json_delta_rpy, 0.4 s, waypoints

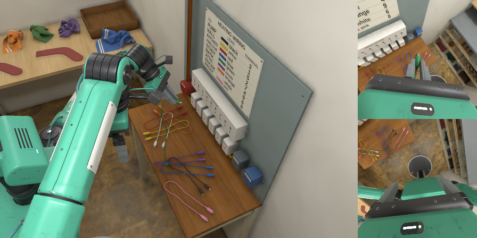R 348 5 1533, 0 0 -100, 0 -100 0, 110. L 517 320 1337, 55 -27 -79, -44 -90 0, 13. Base. Camera 417 -467 2110, 10 66 -74, 99 -16 -1

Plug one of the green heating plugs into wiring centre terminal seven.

{"right": {"position": {"x": -0.2, "y": 0.3, "z": 0.1}, "rotation": {"roll": 0.0, "pitch": -0.1, "yaw": 0.0}}, "left": {"position": {"x": 29.7, "y": 126.7, "z": 14.9}, "rotation": {"roll": -0.4, "pitch": -0.1, "yaw": -15.5}, "grip": 0.00}}
